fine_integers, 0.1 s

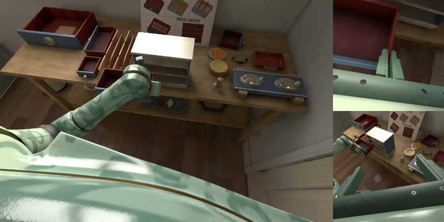R 414 -322 484, 48 75 -45, 85 -53 1, 110. L 446 208 125, 47 8 -88, 17 -99 0, 5. Base. Head 19 62. Camera 115 21 650, 45 15 -88, 32 -95 0
41375,-32218,48366,-20237,-11289,-12541,11000,44633,20788,12489,-29924,-2531,-7544,458,0,0,0,3269,10796

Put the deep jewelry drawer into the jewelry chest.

41352,-32231,48380,-20225,-11288,-12549,11000,45145,15992,11556,-29916,-2517,-7559,0,-8,-27,0,3269,10796
